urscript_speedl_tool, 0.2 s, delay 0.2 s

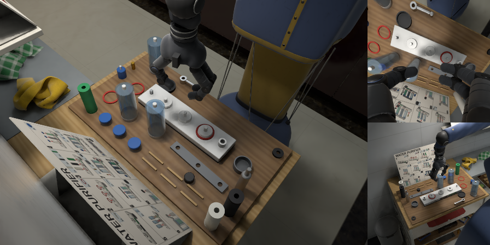R 16 560 507, 1 100 -1, 92 -1 -39, 48, tips 0 -36 164, 15 34 162, -15 34 162. Camera 760, 3 82 58, 100 -4 0

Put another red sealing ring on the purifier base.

speedl(in_tool([0.060, -0.118, 0.001, 0.00, 0.02, -1.59]), a=5)
rq_move(170)
set_thumb([0.000, 0.000, 0.000])
set_index([0.000, 0.000, 0.000])
set_middle([0.000, 0.000, 0.000])
